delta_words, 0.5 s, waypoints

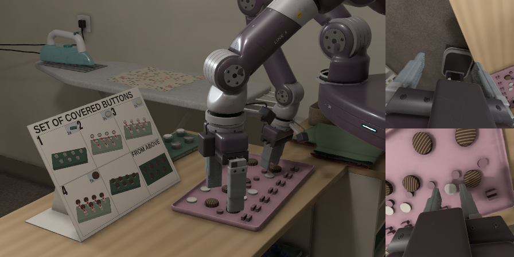R 227 670 1633, -18 97 16, 67 0 74, 38. L 57 464 986, 0 100 0, -32 0 95, 94. Base. Camera 1503, 0 33 94, 100 0 0

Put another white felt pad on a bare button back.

R left 1 down 32 L right 0 tipaway 0 B500500500
